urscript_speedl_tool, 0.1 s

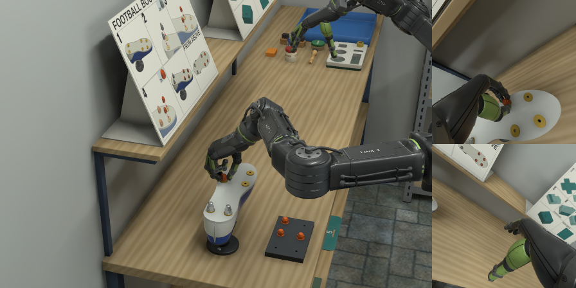R 273 713 1781, 0 100 0, -92 0 39, 96, tips 15 -12 123, 21 106 124, 4 106 125, -13 107 122, -28 104 102. L 20 932 1472, 0 100 -1, 98 0 -20, 9, tips 16 -35 124, 24 -58 124, 6 -59 124, -10 -41 62, -21 -39 57. Base. Camera 1074, 0 49 87, 100 0 0

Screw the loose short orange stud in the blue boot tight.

speedl(in_tool([0.006, 0.001, 0.000, 0.00, 0.00, 0.00]), a=5) # right
rq_move(0) # right
set_thumb([0.000, 0.000, 0.000]) # right
set_index([0.000, 0.000, 0.000]) # right
set_middle([0.000, 0.000, 0.000]) # right
set_ring([0.000, 0.000, 0.000]) # right
set_little([0.000, 0.000, 0.000]) # right
speedl(in_tool([-0.005, 0.003, -0.002, -0.01, -0.03, 1.75]), a=5) # left
rq_move(255) # left
set_thumb([0.000, 0.000, 0.000]) # left
set_index([0.000, 0.000, 0.000]) # left
set_middle([0.000, 0.000, 0.000]) # left
set_ring([0.001, 0.001, -0.012]) # left
set_little([0.000, 0.000, 0.000]) # left
set_base([0.000, 0.000, 0.00])
